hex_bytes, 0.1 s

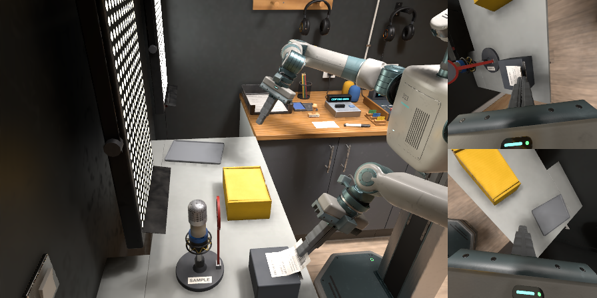R 150 543 1144, -42 91 -4, -69 -29 66, 0. L 211 638 567, -53 85 -5, 84 53 9, 0. Base. Camera 754, 0 51 86, 100 -1 0

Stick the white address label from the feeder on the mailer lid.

7FF7FE7FC800800800FEF7FA7BF70E800800800FFF800800800
